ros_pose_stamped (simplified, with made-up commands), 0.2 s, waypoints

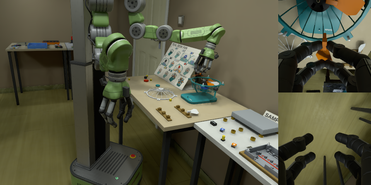R 352 -520 154, 0 0 -100, 34 94 0, 35, tips 19 -26 146, 18 25 147, -18 25 147, -18 -25 146. L 534 192 189, -22 -23 -95, 72 -69 0, 3, tips 18 9 147, 18 -10 147, -18 -5 146, -18 7 146. Base. Camera 671 -1108 516, -35 87 -36, 92 39 5
right_pose: {position: {x: 0.3521, y: -0.5198, z: 0.1542}, orientation: {x: 0.175, y: 0.985, z: 0.002, w: 0.002}}
right_gripper: {position: 0.0351}
right_thumb: {thumb_x: 0.0189, thumb_y: -0.0257, thumb_z: 0.1461}
right_index: {index_x: 0.0184, index_y: 0.0254, index_z: 0.1467}
right_middle: {middle_x: -0.0184, middle_y: 0.0252, middle_z: 0.1465}
right_ring: {ring_x: -0.0184, ring_y: -0.0249, ring_z: 0.1463}
left_pose: {position: {x: 0.5339, y: 0.1923, z: 0.1893}, orientation: {x: 0.909, y: 0.385, z: -0.147, w: 0.064}}
left_gripper: {position: 0.0027}
left_thumb: {thumb_x: 0.0183, thumb_y: 0.0086, thumb_z: 0.1467}
left_index: {index_x: 0.0184, index_y: -0.0101, index_z: 0.1466}
left_middle: {middle_x: -0.0184, middle_y: -0.0046, middle_z: 0.1456}
left_ring: {ring_x: -0.0184, ring_y: 0.0067, ring_z: 0.1457}
base: {forward: 0.0000, left: 0.0000, turn_left: 0.000}

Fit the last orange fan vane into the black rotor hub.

right_pose: {position: {x: 0.3520, y: -0.5199, z: 0.1541}, orientation: {x: 0.175, y: 0.985, z: 0.002, w: 0.002}}
right_thumb: {thumb_x: 0.0189, thumb_y: -0.0259, thumb_z: 0.1461}
right_index: {index_x: 0.0184, index_y: 0.0258, index_z: 0.1468}
right_middle: {middle_x: -0.0184, middle_y: 0.0255, middle_z: 0.1466}
right_ring: {ring_x: -0.0184, ring_y: -0.0252, ring_z: 0.1464}
left_pose: {position: {x: 0.5421, y: 0.2228, z: 0.1840}, orientation: {x: 0.963, y: 0.218, z: -0.154, w: 0.036}}
left_gripper: {position: 0.0000}
left_thumb: {thumb_x: 0.0183, thumb_y: -0.0008, thumb_z: 0.1428}
left_index: {index_x: 0.0184, index_y: 0.0035, index_z: 0.1407}
left_middle: {middle_x: -0.0184, middle_y: 0.0074, middle_z: 0.1402}
left_ring: {ring_x: -0.0184, ring_y: -0.0047, ring_z: 0.1403}
